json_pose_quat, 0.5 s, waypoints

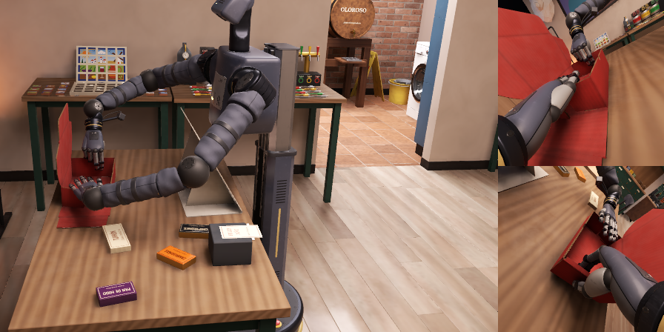R 515 -189 55, -1 -4 -100, 13 99 -4, 7, tips 15 32 125, 22 54 123, 6 53 122, -10 44 55, -22 42 50. L 557 42 9, -7 -54 -84, -19 83 -52, 27, tips 51 -105 74, 26 -140 101, 5 -154 102, -17 -145 98, -40 -123 85. Base. Camera 679 1772 790, -34 -87 -35, -94 35 5
{"right": {"position": [0.515, -0.189, 0.055], "rotation": [0.003, -0.066, -0.998, 0.018], "gripper": 0.007, "thumb": [0.015, 0.032, 0.125], "index": [0.022, 0.054, 0.123], "middle": [0.006, 0.053, 0.122], "ring": [-0.010, 0.044, 0.055], "little": [-0.022, 0.042, 0.050]}, "left": {"position": [0.557, 0.042, 0.009], "rotation": [0.059, 0.081, -0.955, 0.278], "gripper": 0.027, "thumb": [0.051, -0.105, 0.074], "index": [0.026, -0.140, 0.101], "middle": [0.005, -0.154, 0.102], "ring": [-0.017, -0.145, 0.098], "little": [-0.040, -0.123, 0.085]}, "base": [0.000, 0.000, 0.000]}

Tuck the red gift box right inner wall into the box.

{"right": {"position": [0.517, -0.190, 0.048], "rotation": [-0.005, -0.070, -0.994, -0.086], "gripper": 0.000, "thumb": [0.016, 0.041, 0.123], "index": [0.022, 0.053, 0.123], "middle": [0.006, 0.053, 0.123], "ring": [-0.010, 0.044, 0.056], "little": [-0.022, 0.042, 0.051]}, "left": {"position": [0.553, 0.043, -0.006], "rotation": [0.067, 0.083, -0.957, 0.271], "gripper": 0.028, "thumb": [0.052, -0.104, 0.076], "index": [0.027, -0.143, 0.098], "ring": [-0.017, -0.144, 0.098], "little": [-0.041, -0.120, 0.088]}, "base": [0.000, 0.000, -0.001]}
